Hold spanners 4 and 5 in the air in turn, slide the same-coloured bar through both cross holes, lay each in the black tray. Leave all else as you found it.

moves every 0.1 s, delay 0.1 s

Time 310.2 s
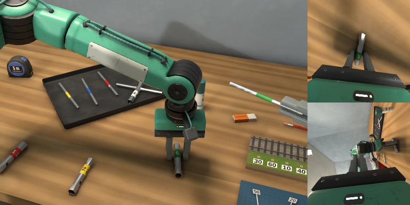C537 R557602378425500566500600500007e527612283 L513659399500600500400500502028e426577421

hold
L499499499500500499472
hold
hold
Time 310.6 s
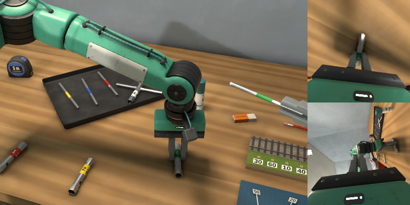C537 R557602378425500566500600500007e527612283 L513659399500600500400500502014e426577421

hold
L500494500
L499486500
L499474503500503500500e499488498
L498463507500509500500
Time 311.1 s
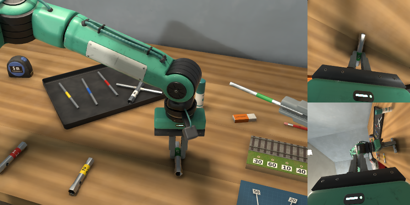C537 R557602378425500566500600500007e527612283 L513657399500600500400500502014e425576422

L497454514500514500500
L495449522500519500500
R494499502 L494447529500522501500e489485502
R488498507 L493449534500523501500e490485501
